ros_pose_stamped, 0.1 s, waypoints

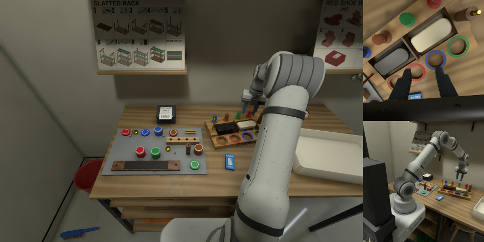R 646 -209 182, 1 -1 -100, -30 -96 1, 40. Base. Head 0 44. Camera 6 150 733, 72 0 -69, 0 -100 0
pose: {position: {x: 0.6464, y: -0.2086, z: 0.1816}, orientation: {x: 0.989, y: -0.149, z: 0.004, w: 0.003}}
gripper: {position: 0.0396}
base: {forward: 0.0000, left: 0.0000, turn_left: 0.000}
head: {pan: 0.000, tilt: 0.767}

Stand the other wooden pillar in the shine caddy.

pose: {position: {x: 0.6023, y: -0.1106, z: 0.1672}, orientation: {x: 0.980, y: -0.197, z: 0.003, w: -0.001}}
head: {pan: -0.010, tilt: 0.767}
